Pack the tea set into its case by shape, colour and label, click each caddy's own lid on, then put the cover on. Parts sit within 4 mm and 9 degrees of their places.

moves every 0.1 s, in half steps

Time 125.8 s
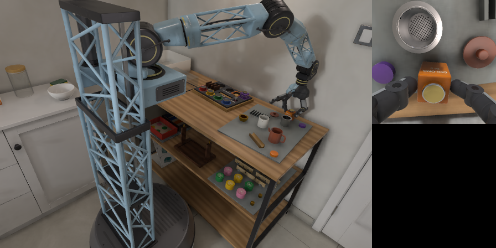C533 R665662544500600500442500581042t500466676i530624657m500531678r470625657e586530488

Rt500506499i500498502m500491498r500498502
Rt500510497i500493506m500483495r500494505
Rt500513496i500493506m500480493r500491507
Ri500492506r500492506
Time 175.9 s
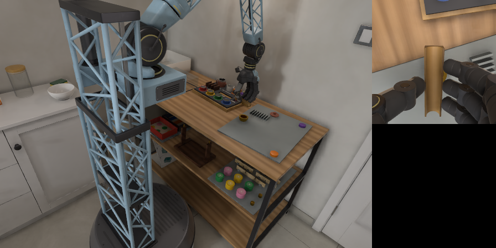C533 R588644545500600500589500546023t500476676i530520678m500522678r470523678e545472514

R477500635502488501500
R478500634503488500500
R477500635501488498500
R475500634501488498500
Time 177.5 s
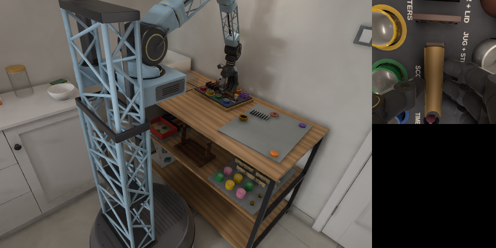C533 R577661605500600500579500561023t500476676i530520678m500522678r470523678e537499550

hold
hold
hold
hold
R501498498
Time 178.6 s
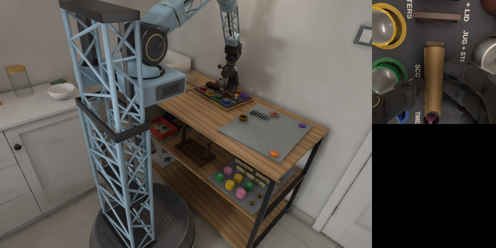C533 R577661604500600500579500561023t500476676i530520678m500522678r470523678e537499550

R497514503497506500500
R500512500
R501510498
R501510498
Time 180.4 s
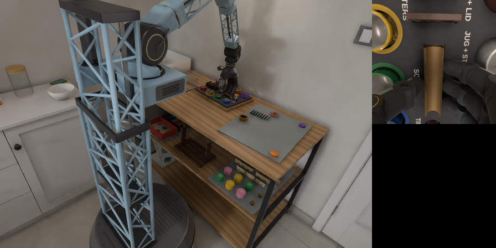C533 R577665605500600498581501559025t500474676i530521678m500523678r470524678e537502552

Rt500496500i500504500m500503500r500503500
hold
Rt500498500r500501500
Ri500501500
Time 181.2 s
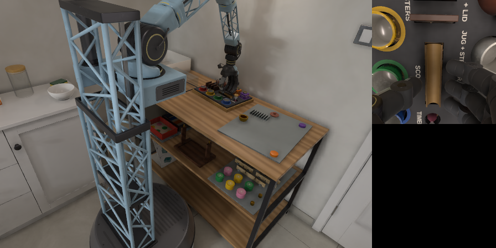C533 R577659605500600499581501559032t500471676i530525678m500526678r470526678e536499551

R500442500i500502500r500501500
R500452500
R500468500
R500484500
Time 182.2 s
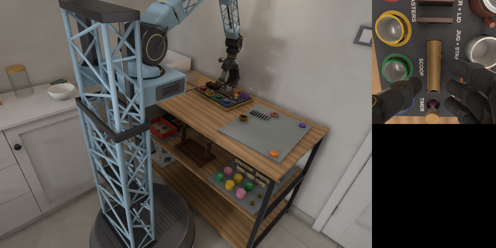C533 R577650604500600498581501559032t500471676i530527678m500527678r470527678e534491547

R520480412t500492500i500508500m500508500r500508500
R526490386t500489500i500510500m500510500r500510500
R529498367500498500500t500488500i500511500m500511500r500511500
R530500363i500508500r500508500
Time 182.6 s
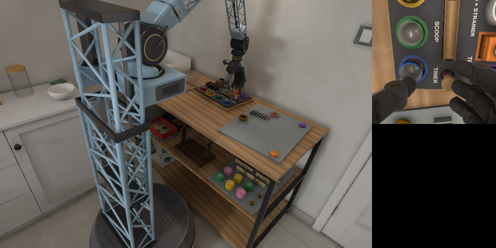C533 R582648583500600499581501559053t500461676i530537678m500537678r470537678e538483536

R530500363m500505500
R530502363500500500500
R530504363502498501500
R528512366
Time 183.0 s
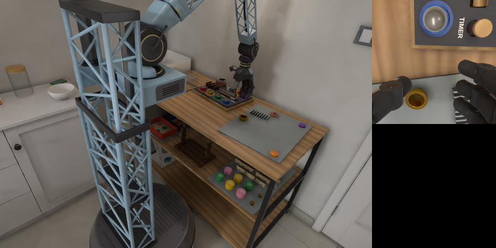C533 R588648556500600500580500560062t500456676i530541678m500542678r470542678e546477520

R525534385
R520556409
R510564445
R506554474498500499500
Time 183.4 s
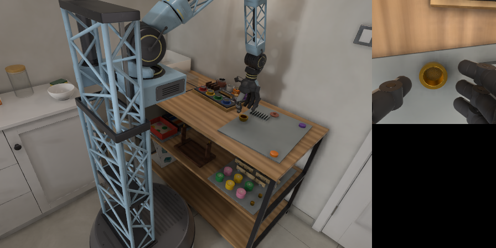C533 R592657537499600500580500560062t500456676i530541678m500542678r470542678e556482511

R502530494
R500512500
hold
hold
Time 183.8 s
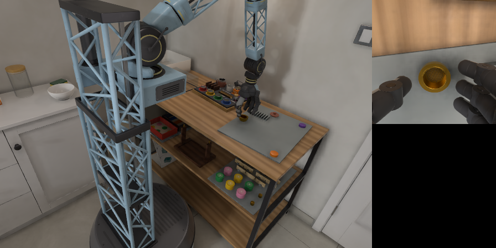C533 R593661536500600500580500561062t500456676i530541678m500542678r470542678e557485512

hold
hold
hold
R499500502
hold
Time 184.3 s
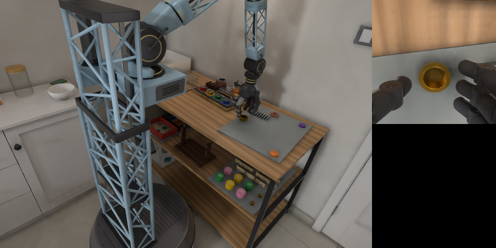C533 R593661536500600500580500561062t500456676i530541678m500542678r470542678e557485512

hold
hold
R501516498
R503534497
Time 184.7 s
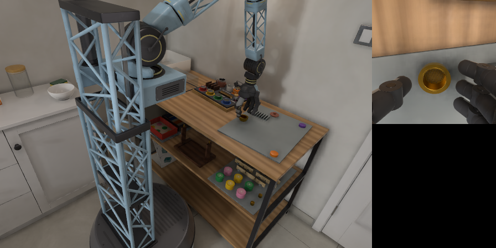C533 R593663536500600500580500561062t500456676i530541678m500542678r470542678e558485513

R503542497
R503536500
R500520500
hold
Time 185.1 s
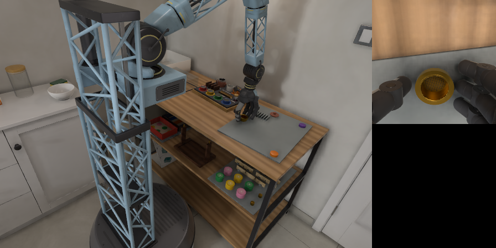C533 R593669536500600500580500561062t500456676i530541678m500542678r470542678e561491514

hold
R500500500
hold
hold
Rt500502500i500498500m500498500r500498500
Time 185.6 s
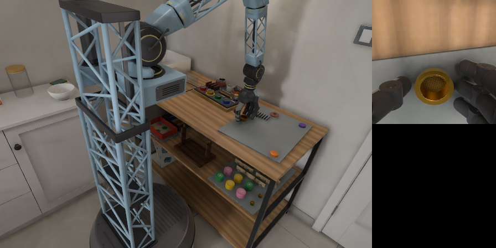C533 R593669536500600500580500561062t500456676i530541678m500542678r470542678e561491515

Rt500505500i500495500m500495500r500495500
Rt500509500i500491500m500492500r500491500
Rt500511500i500489500m500490500r500489500
Rt500511500i500489500m500489500r500489500
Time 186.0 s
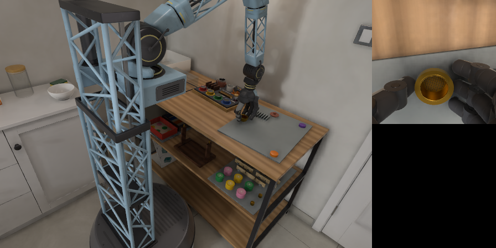C533 R593669536500600500580500561049t500463676i530532678m500536679r470532678e561491515

Rt500502499i500501499m500499499r500501499
Rt500505498i500502499m500497498r500502499
Rt500508497i500501499m500494498r500501499
R500496500
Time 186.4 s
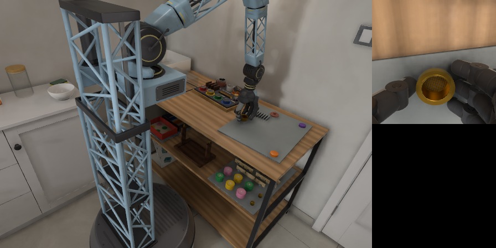C533 R593669536500600500580500561049t500465675i530531677m500537678r470531677e561491514

R500472503t500508498i500497500m500490499r500497500
R500444513
R499416538500498500500i500498500m500489498r500498500
R495408567500494500500t500508499i500498500r500498500
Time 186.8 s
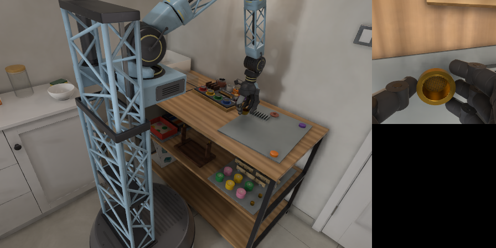C533 R593657541500600500579500561048t500466675i530529677m500537679r470529677e556484514

R495420601500492500500m500488498
R494444621500494500500
R493470634499494502500
R492488638500492500500
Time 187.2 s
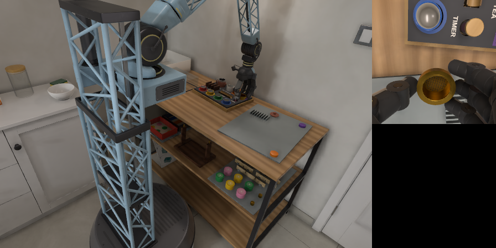C533 R591647564500600499576500565048t500466676i530528677m500538679r470528677e547479522

R492496638502490501500
R492498638502492501500
R494500637500492500500
R492500638501492498500
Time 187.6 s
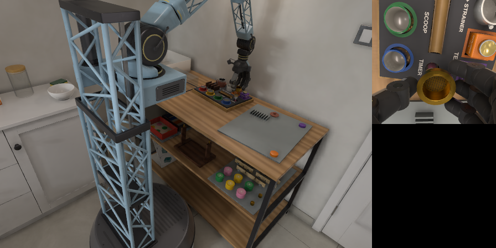C533 R590647592500600499572501569048t500466676i530527677m500538679r470528677e543487535

R492500638501492498500
R492502635501494498500
R493508625501494498500
R493516610503494500500
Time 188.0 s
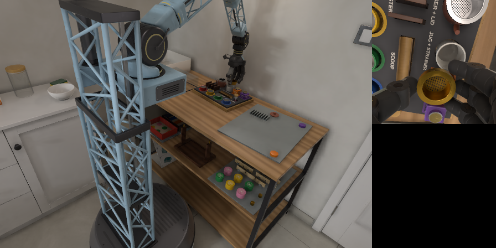C533 R588648618500600499569501573048t500466676i530527677m500538679r470528677e539499548

R496526573
R499534538e507544519
R500526513e508524506
R500512503t500508498i500499500m500487497r500499500e506508500
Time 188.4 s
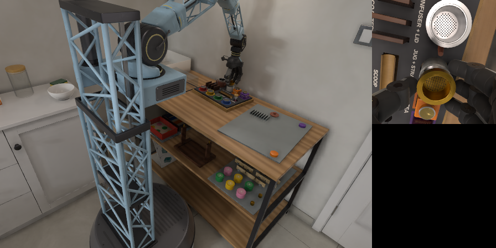C533 R587654626500600500568500573048t500466676i530527677m500538679r470528677e539508554

hold
hold
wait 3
R501498498
hold
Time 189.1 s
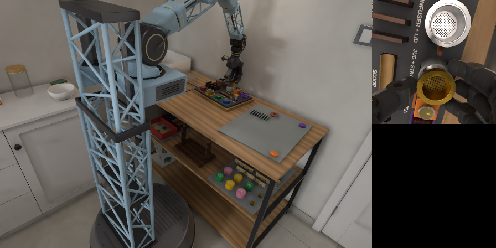C533 R587654626500600500568500573048t500466676i530527677m500537679r470527677e539508553

hold
hold
R498500499
R498504496
R497508495500498497500
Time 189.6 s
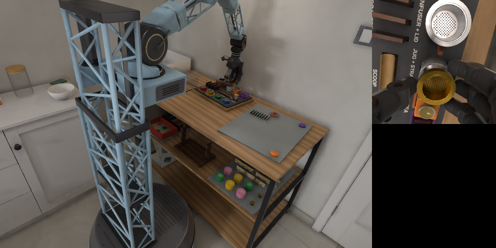C533 R587654626500600500568500573048t500466676i530527677m500537679r470527677e539508553

R498510496
R498510499501500498500
R500512500
R498512499
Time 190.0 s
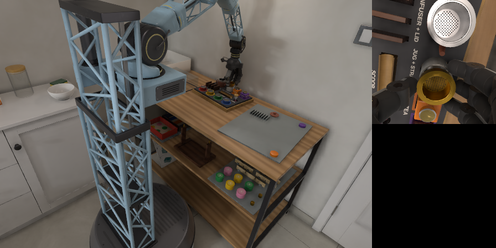C533 R587656625501600501568499573048t500466676i530527677m500537679r470527677e539509554

R498512499
R500512500
R501512498
R500512500
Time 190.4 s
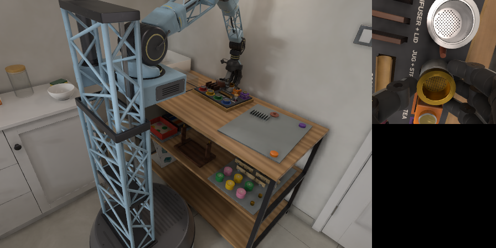C533 R587658625501600501568499573048t500466676i530527677m500537679r470527677e540510554

R498508499
hold
hold
Rt500507499m500489498
Rt500503500m500495500
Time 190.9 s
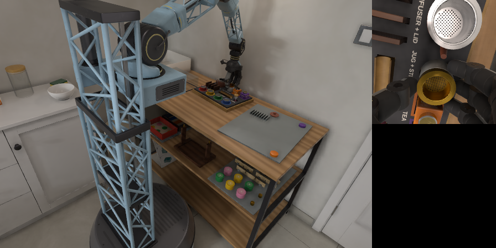C533 R587659625501600501568498573048t500466676i530527677m500538678r470527677e540511555

Rt500499500m500500501
R500500500i500501500m500501500r500501500
Rt500499500i500502500r500502500
Rt500499500m500500499
Rt500497500i500503500m500502500r500503500
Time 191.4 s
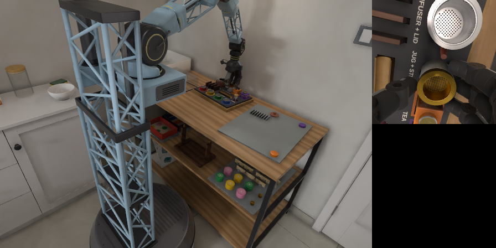C533 R587659625501600501568499573052t500465676i530528677m500540679r470528677e540511555

Rt500493499i500508500m500505499r500508500
Rt500492500i500511501m500507500r500511501
Rt500494500i500510501m500504500r500510501
Rm500501500
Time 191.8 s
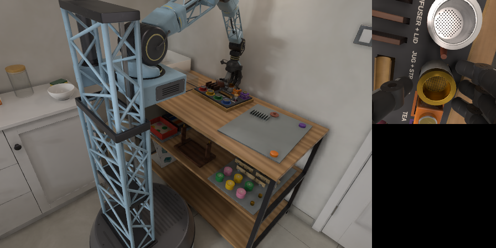C533 R587659625501600501568499573065t500458676i530539678m500546678r470539678e540511555

Rt500499500m500498500
Rm500497500
R500482500m500497500
R498458499m500497500
R485438490
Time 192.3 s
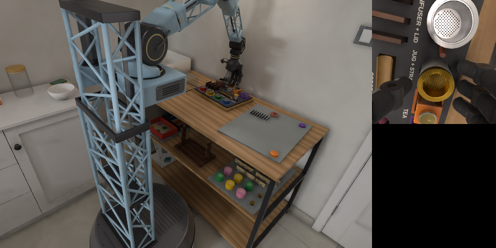C533 R587656625501600501568499573062t500457676i530540678m500543678r470541678e539508554

R468434476
R459448471
R464468472
R476490482
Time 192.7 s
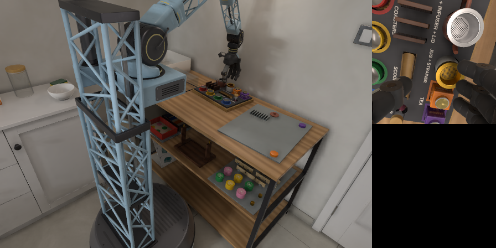C533 R580646620501600501568498573061t500457676i530540678m500542678r470541678e535496550

R491498492
hold
hold
hold
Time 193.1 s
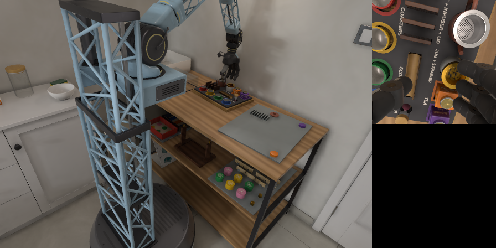C533 R579645619501600501568499573061t500457676i530540678m500542678r470541678e534495550

Ri500501500
Rt500495502i500510502m500504501r500509502
Rt500480505i500532503m500519503r500532503
Rt500466504i500557494m500536502r500557494
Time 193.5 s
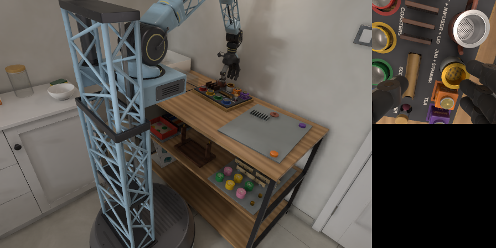C533 R579645619501600501568499573084t500446679i530562682m500553681r470561682e534495550

Rt500458499i500570478m500541499r500570478
Rt500468496m500530496r500551477
Ri500521487r500523486
Rt500491497i500509492r500510492
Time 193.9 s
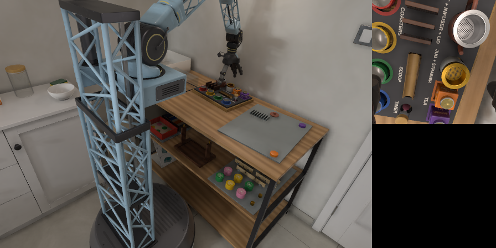C533 R579645619501600501568499573152t500410677i530619662m500589678r470620661e534495550

Rt500496498
R501498498t500499499i500505496m500499500
R506484492500498500500t500504499m500495500
R514466483500494500500t500507500m500492500
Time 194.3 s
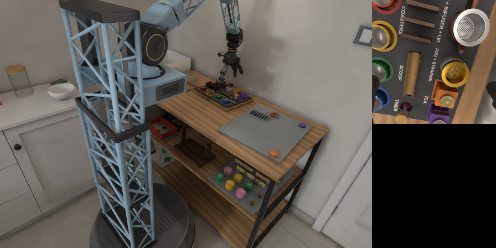C533 R580644618501600501567499574152t500411676i530625656m500586678r470624657e534494549

R530462468500488500500t500509500m500491500
R545474454500484500500t500510500m500490500
R552490445500482500500t500509500m500490500
R552496445500482500500t500508500m500489500
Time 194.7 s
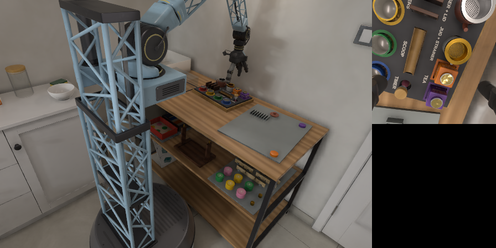C533 R589639609501600501558498581128t500422677i530625657m500573678r470624657e539490542

R554498443500480500500t500506499m500489499
R555500442499478502500t500506499m500489499
R555500442499478502500t500507499m500489500
R554500443500476500500t500508500m500489501
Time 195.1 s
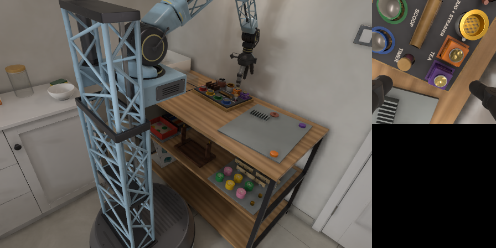C533 R599639598500600501545499589106t500430676i530625657m500560678r470624657e547490534

R552500445500476500500t500509500m500489501
R554500443500476500500t500509500m500489500
R555500445498476499500t500509500m500489495
R554498443498474499500t500509500m500488489
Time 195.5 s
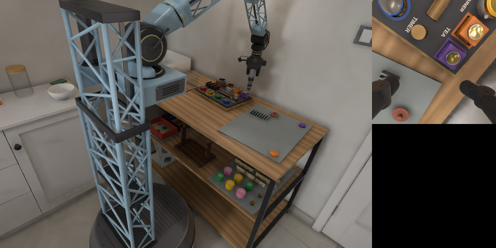C533 R610639587501600501529499596082t500439676i530625657m500545675r470624657e554490525

R552500445500474500500t500509500m500489485
R554500443500474500500t500509500m500490487
R555502442500476500500t500509498m500491492
R552504445500476500500t500510493m500490497
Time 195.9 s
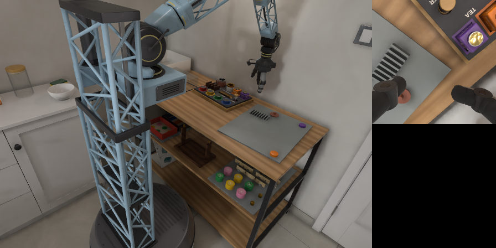C533 R621639576500600501511499599058t500450675i530625657m500531661r470624657e561492516

R554508443500476500500t500511488m500494499
R554510443500474500500t500511485m500495500
R551516444498476499500t500510488m500495500
R550522445498478499500t500509493
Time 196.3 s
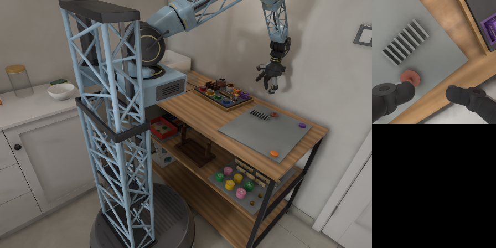C533 R632642565500600500494500600036t500465659i530625657m500524660r470624657e567496507

R547530451500478500500t500507498
R546538452500478500500t500506500
R540548456500480500500t500506501
R535556462498482499500t500502500
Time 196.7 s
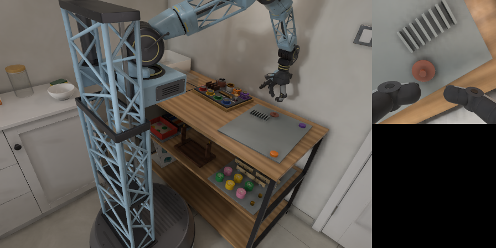C533 R641650556499600500479500598027t500472658i530625657m500522660r470624657e574504500

R526564472498482499500t500502499i500499501m500496498r500498502
R520570480500484497500t500502500i500499500m500499500r500501500
R513568488501490498500t500501500m500499500
R506558492t500503499i500499501m500497499r500498502
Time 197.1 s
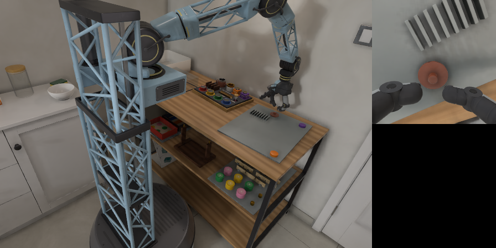C533 R645663552500600500470500595024t500473658i530620661m500521660r470625657e579515499

R503538497t500502500i500503497m500501500r500499500
Ri500505496
Ri500504496m500503501r500503497
Rr500503497
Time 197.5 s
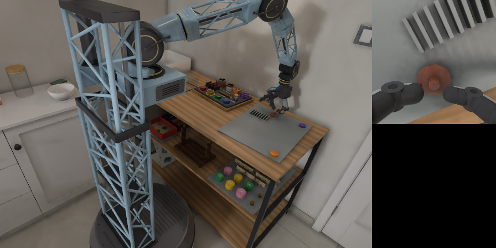C533 R645667552500600500470500595024t500475658i530624658m500522660r470621661e580518499

Rr500503497
R500502500r500503497
R500504500r500503497
R501508498r500503497
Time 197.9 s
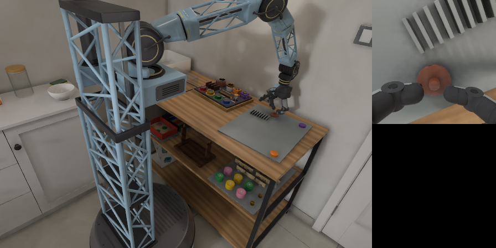C533 R645667552500600500470500596024t500475658i530625657m500522660r470619662e580518499

R501510498
R500512500r500506494
R500512500
R500512500
